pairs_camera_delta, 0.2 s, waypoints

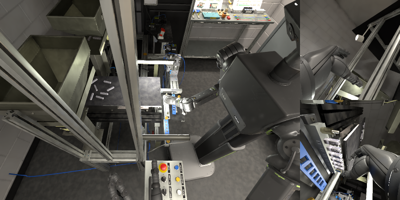R 147 -5 1049, -2 -27 96, -100 -1 -2, 24, tips 13 14 105, 13 64 105, 5 36 63, -8 33 55, -18 33 50. L -30 156 300, -31 -86 41, 82 -3 56, 81, tips 13 10 103, 18 -89 104, 3 -89 105, -11 -90 102, -24 -88 86. Base. Camera 1793, 2 -56 -83

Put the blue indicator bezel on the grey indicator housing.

R: position x=+25 y=-5 z=+3 rotation rx=-11.7 ry=+0.4 rz=+1.8 grip=+1 thumb thumb_x=+0 thumb_y=+0 thumb_z=+0 index index_x=+0 index_y=+0 index_z=+0 middle middle_x=+0 middle_y=+0 middle_z=+0 ring ring_x=+0 ring_y=-1 ring_z=-1 little little_x=+1 little_y=+0 little_z=-1 | L: position x=+0 y=+0 z=+0 | base forward=+0 left=+1 turn_left=+0.0
